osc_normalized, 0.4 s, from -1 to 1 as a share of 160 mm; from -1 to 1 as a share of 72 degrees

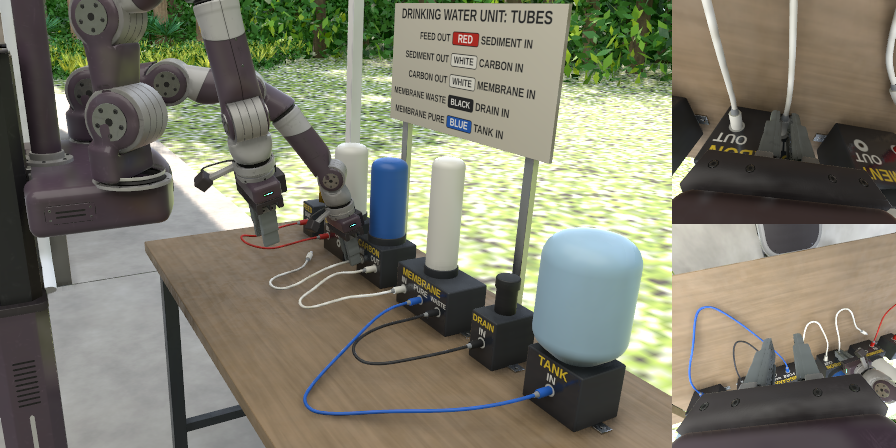R 266 -278 254, 22 20 -95, -4 98 20, 28. L 595 -2 53, 27 0 -96, 0 100 0, 14. Base. Camera -117 -1291 636, 43 84 -32, 89 -45 2

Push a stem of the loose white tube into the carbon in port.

[-0.005, 0.000, 0.001, 0.000, 0.000, 0.000, 0.41, 0.056, -0.005, 0.008, 0.000, -0.010, -0.001, 1.00, -0.002, 0.000, 0.000]
